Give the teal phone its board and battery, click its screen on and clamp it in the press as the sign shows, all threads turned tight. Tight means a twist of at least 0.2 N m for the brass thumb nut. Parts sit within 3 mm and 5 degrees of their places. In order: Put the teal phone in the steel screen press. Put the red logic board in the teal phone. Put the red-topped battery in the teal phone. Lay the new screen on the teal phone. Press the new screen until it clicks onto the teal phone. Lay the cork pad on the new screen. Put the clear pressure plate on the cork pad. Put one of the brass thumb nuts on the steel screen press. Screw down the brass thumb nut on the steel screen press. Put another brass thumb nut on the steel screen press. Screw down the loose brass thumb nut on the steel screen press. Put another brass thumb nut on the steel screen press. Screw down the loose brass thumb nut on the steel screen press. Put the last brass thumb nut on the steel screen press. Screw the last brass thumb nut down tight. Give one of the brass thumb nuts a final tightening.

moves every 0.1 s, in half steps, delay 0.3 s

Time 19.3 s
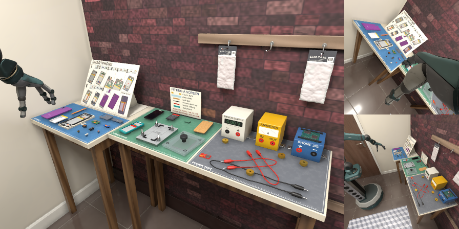C525 R375570438499600500531500595096t515488623i521606624m504606625e344502326

hold
B503500500
B510500500
B521500500
B532500500
B542500500
B550500500
B557500500
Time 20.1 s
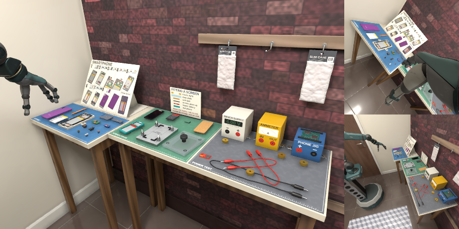C525 R377570445499600501531500595096t515488623i521606624m504606625e346502334

B563500500
B567500500
B570500500
B570500500
B569500500
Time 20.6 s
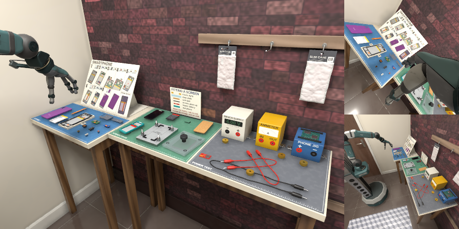C525 R386570471499600500531500595096t515488623i521606624m504606625e353502356

B567500500
B563500500
B556500501
B548500501
B540500500
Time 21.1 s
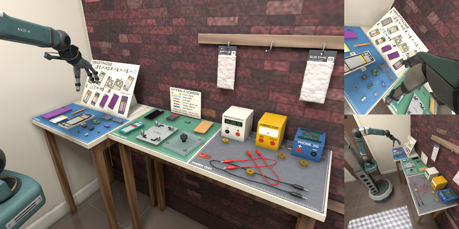C525 R397570505499600500531500595096t515488623i521606624m504606625e365502390

B531500500
B521500500
hold
B502500498
B499500493
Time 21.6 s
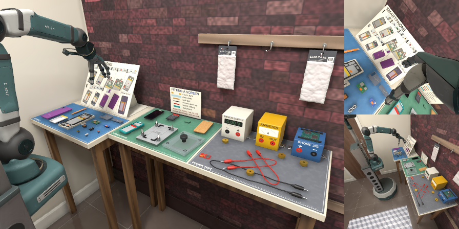C525 R404571526499600500531500595096t515488623i521606624m504606625e373502413

B500500486
B500500479
B500500474
R502500500 B500500468
B500500463
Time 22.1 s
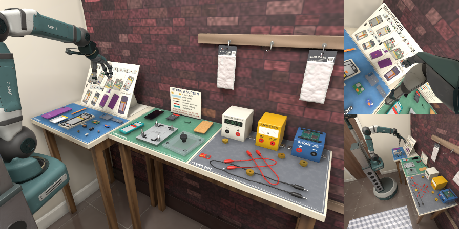C525 R408570526499600500534500594096t515488623i521606624m504606625e374502415

B500500457
B500500452
B500500446
B500500441
R502500498 B500500437
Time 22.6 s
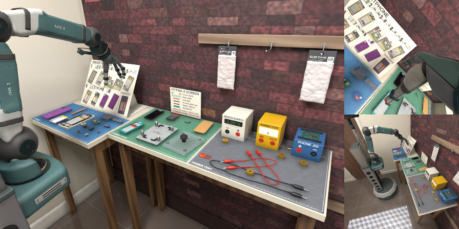C525 R428570518499600500547500588096t515488623i521606624m504606625e377502413

B500500433
B500500429
B500500425
B500500422
B500500419
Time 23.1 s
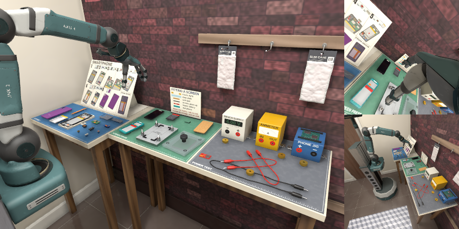C525 R453570502499600501565500576096t515488623i521606624m504606625e381502411

B500500417
B500500415
B500500413
B500500412
B500500411
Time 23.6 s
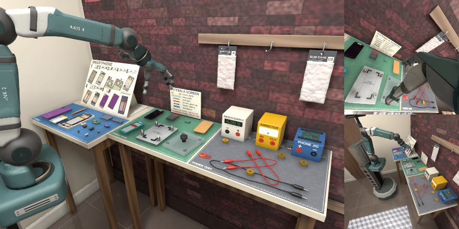C525 R481570472500600501584500555096t515488623i521606624m504606625e386502406

B500500411
B500500410
B500500411
B500500412
B500500414
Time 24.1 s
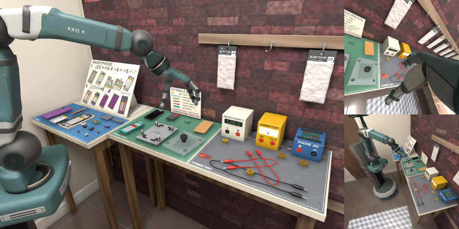C525 R501570431500600501597500525096t515488623i521606624m504606625e390502398

B500500415
B500500418
B500500421
B500500423
B500500427
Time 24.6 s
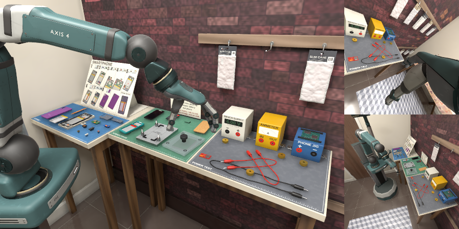C525 R506570383500600501600500491096t515488623i521606624m504606625e391502389

B500500431
B500500435
B500500439
B500500444
B500500449
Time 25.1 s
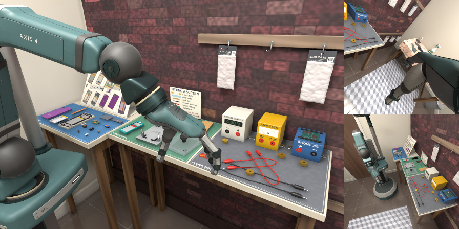C525 R500570350500600501595500467096t515488623i521606624m504606625e389502384

R500500500 B500500455
B500500460
B500500466
R500500500 B500500471
B500500478
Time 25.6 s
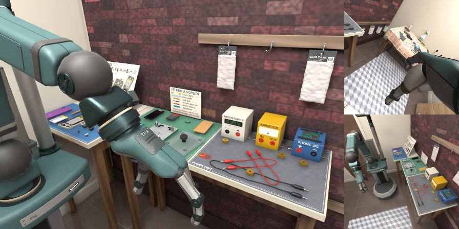C525 R490570325500600501587500450096t515488623i521606624m504606625e387502379

B500500484
R500500502 B500500490
B499500495
B491500499
R500498500 B476500501
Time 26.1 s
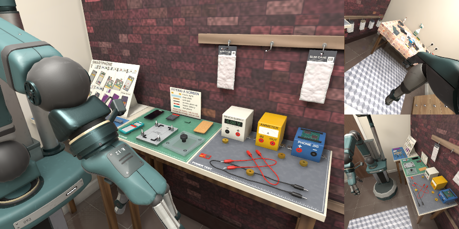C525 R484570315501600501582500443096t515488623i521606624m504606625e386502377

B460500501
B449500501
B445500500
B449500500
B458500500
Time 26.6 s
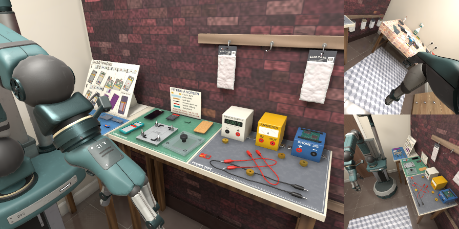C525 R475570321500600501582500443096t515488623i521606624m504606625e379502382

B473500501
hold
hold
hold
hold
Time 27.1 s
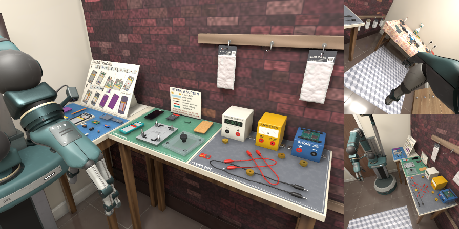C525 R457570334501600500582500443096t515488623i521606624m504606625e360502396

hold
hold
hold
hold
Ri500501500
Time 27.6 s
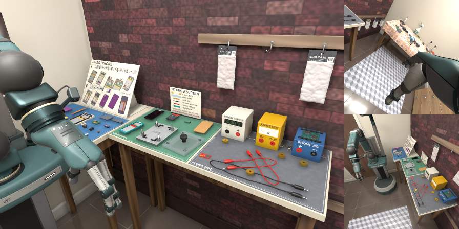C525 R458570334501600501582500443096t515488623i521606624m504606625e360502396

Rt500495498i500506497m500503498
Rt499488494i500515492m500510494
Rt499482489i500519488m500514491
Rt500481486i500519487m500519486
Rt499488489i500512488
Rt501494493m500509492
Rm500504497
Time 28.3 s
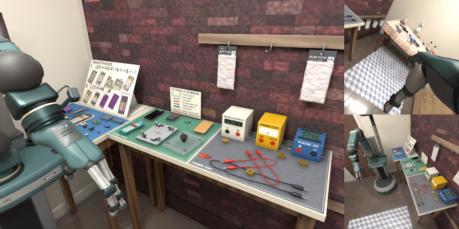C525 R458570334501600501582500443096t514473615i521620617m504618618e360502396

Rt501499499
R509498505500498498500t500504505i500496504m500496504
R533494522495492493500
R558492541490486485500i500495504m500495504
R576488556489480481500t500503503i500495504m500495504
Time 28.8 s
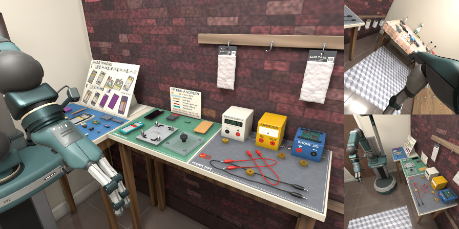C525 R458570334501600501582500443096t515464606i521629607m504630608e360502396

R586486569489478477500t500503502
R585486577489478477500t500503502i500499500m500499500
R578486582491478477500t500505503i500496502m500498501
R569484582491480479500t500501501i500500501m500500501
R563486582493480481500t500503501i500497502m500498501
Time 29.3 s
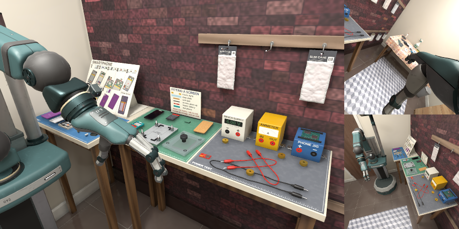C525 R477567348518598493589481458096t515471613i521622614m504623615e362502396

R561490591495480480500t500497498i500501500m500500501
R558492599496478482500t500499499m501500500
R550496606496478486500m500501500
R543500607498478488500
R532504605501480490500
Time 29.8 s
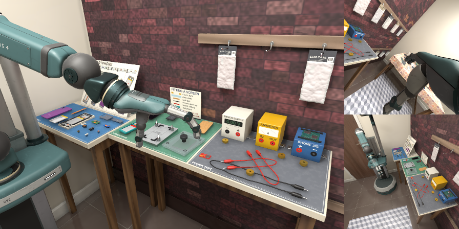C525 R494564370535593492590464477096t515472614i521621615m504622616e366503398

R526504602501480494500
R520506606499480494500
R517508613499478496500
R511510616501478496500
R505510614501480496500
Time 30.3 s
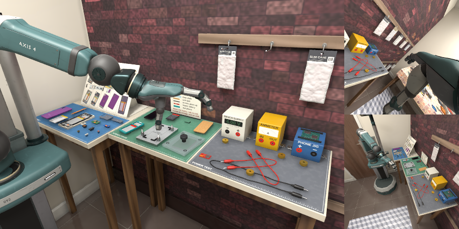C525 R503564396543590498590457494096t515472614i521621614m504622616e370503400

R500512609501480496500
R496512605502480498500
R492512610502480498500
R489510614502478498500
R483510615502478498500
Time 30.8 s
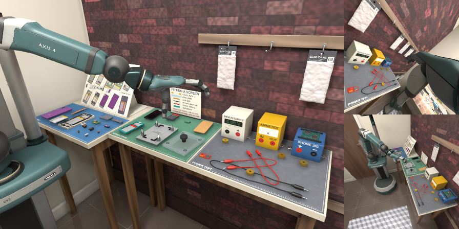C525 R505567422546589505588454509096t515472614i521621614m504622616e373504403

R480512610502480498500
R476514604502480498500
R471514601500480500500
R463516602500480502500
R457522605499480504500
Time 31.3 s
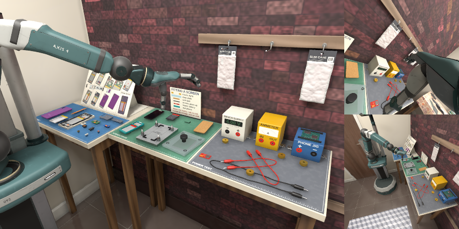C525 R500570453545588515584452526096t515472614i521621614m504622616e375505409

R451528601499480506500
R446530596497480506500
R443530588495480509500
R440534581495482511500
R433542573494482513500
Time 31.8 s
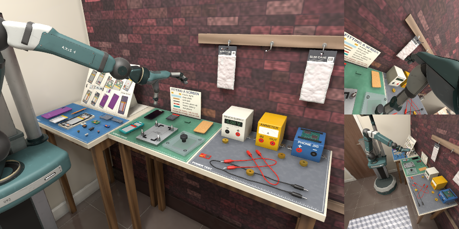C525 R490576476540589520580455540096t515472614i521621614m504622616e376506413

R426550566492482515500
R427552554490484515500
R429554542490486515500
R428554532490488515500
R427556524488488516500
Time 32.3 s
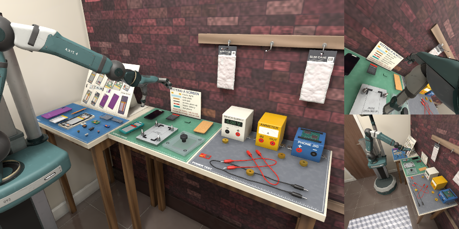C525 R472588495525595519576468557096t515472614i521621614m504622616e376507419

R428558520486488516500
R428560518486488516500
R430558517486488516500
R431556515488488514500
R441546514489490511500
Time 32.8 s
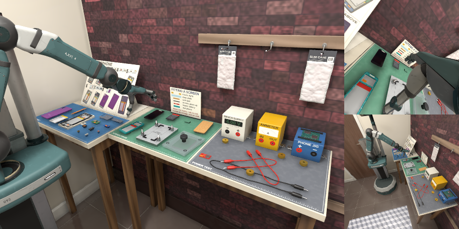C525 R455602500512599511573484566096t515472614i521621614m504622616e375507422

R455536510491492509500
R477518507
hold
R498498502
R498500500
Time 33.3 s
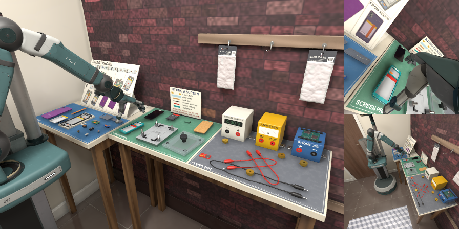C525 R440614503501600501568498574096t515472614i521621614m504622616e375509427

R500506500
R500524500
R500540500
R500544500
R502538498
R500532498
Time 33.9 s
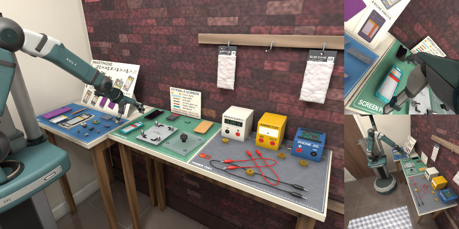C525 R439618503501600501568498574096t515472614i521621614m504622616e377510429

R500526500
R500520500
R500514498
R500512498
R500512500500498500500
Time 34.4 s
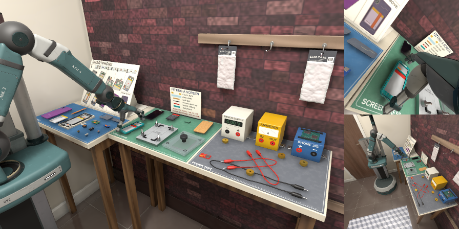C525 R440626503501600501568498574096t515472614i521621614m504622616e380513433

R500514500
R500512500
R500506500500500500500
R500502500
hold
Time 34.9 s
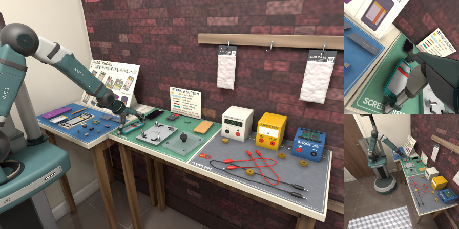C525 R440630503501600501567498574096t515472614i521621614m504622616e381514434

hold
R500506500
R500508500
R500510500
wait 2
R500494500
R498482500
R498482500t500499500m500499500
R498490500
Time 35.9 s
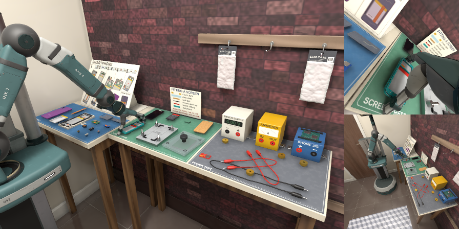C525 R440630503502600501567498574096t515472614i521621614m504622615e382514434

Rt500500499
Rt500504502i500494504m500496503
Rt500507505m500491507
Rt500505503i500494504m500496503
Rt500502501i500494503m500495503
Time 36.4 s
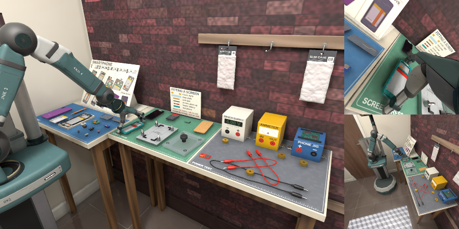C525 R440628503501600501567498574096t515473614i521621615m504621615e380513433

Rt500499499i500499500m500499500
Rt500501500i500498501m500498501
Rt500503501
Rt500504502i500497502m500497502
Ri500496502m500496502
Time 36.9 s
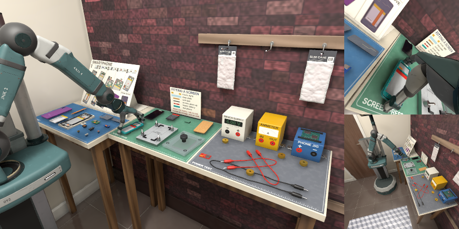C525 R440628503501600501567498574096t515476616i521614619m504615621e380513433

Rt500503501i500495502
Rm500496501
R500500500
R500492500
R500482500
R500470500
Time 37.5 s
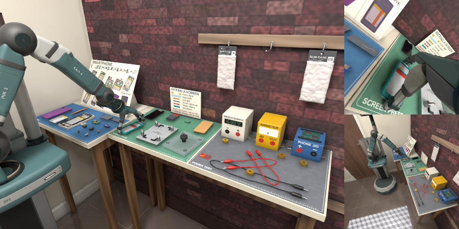C525 R440628503501600501567498574096t516479617i521614619m504614622e380513433

R498462500
R488456514500496500500t498503501i500497501
R476452529500492500500
R460466546500488500500
R449484557500484500500
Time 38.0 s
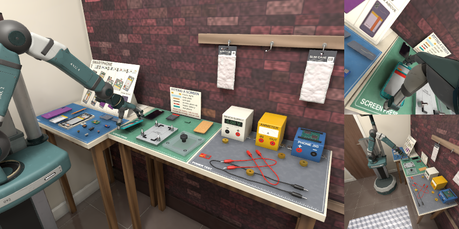C525 R439620504501600501567498575096t516479618i521611621m504614622e377510430

R451498555500486500500
R462500545500488500500
R475500526t501503501i500500501
hold
hold
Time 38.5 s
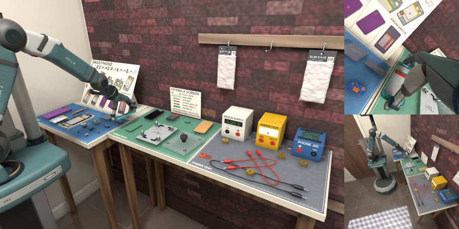C525 R429615516501600501558498581096t514479618i521611620m504614622e374510432

hold
B501500500
R500500500500500500500t498503501i500499500 B507500500
B519500500
B534500500
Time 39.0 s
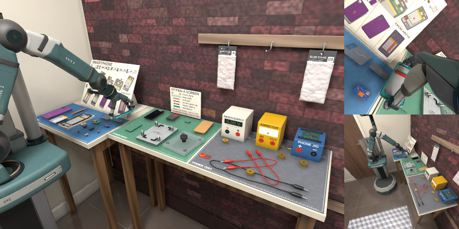C525 R427615518501600501556498583096t516480618i521612621m504615622e373510433

B546500500
B555500500
R500498500 B561500500
B564500500
B563500499
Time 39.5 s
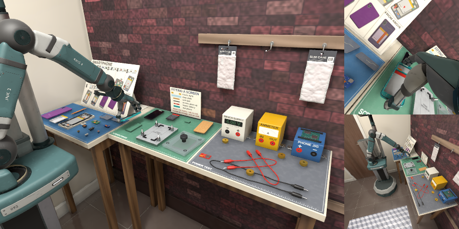C525 R439616509501600501556498583096t515480618i521612621m504615621e383511426

B558500499
B550500500
B540500500
B527500500
B513500500
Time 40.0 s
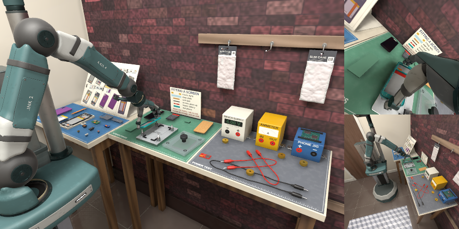C525 R465615490501600501557498582096t515480618i521612621m504615621e409510407

Rt499502501i500498501
hold
hold
Rm501494501
R500500500
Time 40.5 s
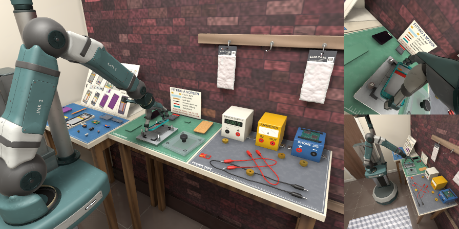C525 R473615485501600501556498583096t515480618i521612621m504615621e419510400

hold
hold
R500520502
R500538502500502502500
R500542502
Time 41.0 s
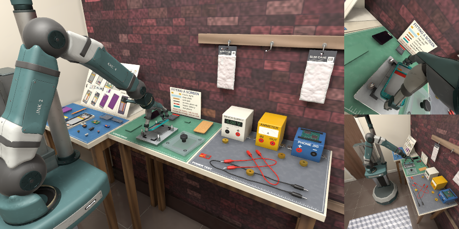C525 R473615485501600501556498583096t515480618i521611621m504614621e419511400

R500532500
R498524500t501502500m500495501
R500518500
R500512502500500500500t500504501i500496501m500494502
R503510504t500504502m500494503
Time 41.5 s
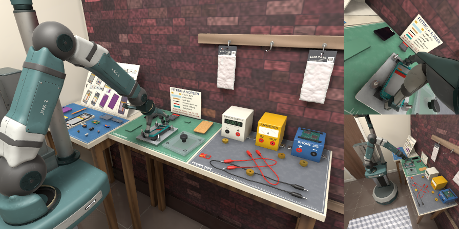C525 R473624486500600502557498582096t515480618i521611621m504613621e422513404

R498510502
R494510501
R494508497
R495508495
R499508492
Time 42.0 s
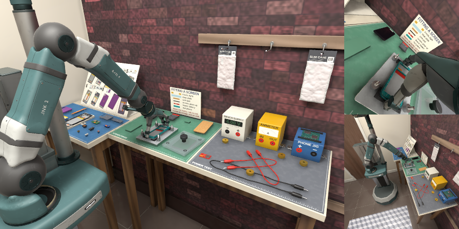C525 R473624486501600503557496582096t515479618i521611621m504614622e422514405

R501508494
R503508496
R504508499
R502508500
R498508500t498502500i500495502
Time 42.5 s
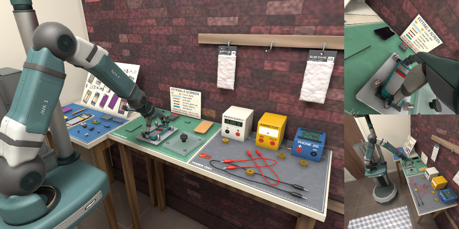C525 R473624485502600503557496582096t516481619i521612621m505615622e422513404

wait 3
Rt500502501i500498501m500497501
Rt500500501i500501500m500501500
Rt499498499i500502498m500502498
Rt501496497i500504497m500504497
Rt499494496i500505496m500508494
